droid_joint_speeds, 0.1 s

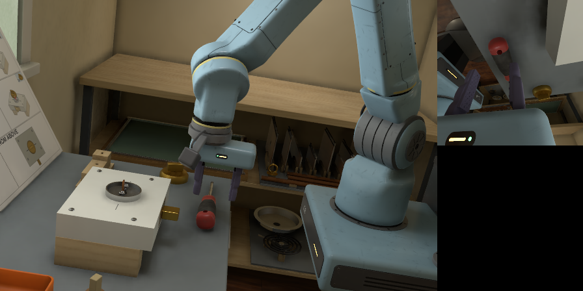R joints -42 25 -12 119 -5 43 107, 422 225 70, 1 -3 -100, 100 -3 1, 48. Torso joints 487. Camera 413 990 411, -1 -95 -33, -99 -4 16

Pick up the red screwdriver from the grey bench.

[0.00, 0.00, 0.00, 0.00, 0.00, 0.00, 0.00, 0.33, 0.000]
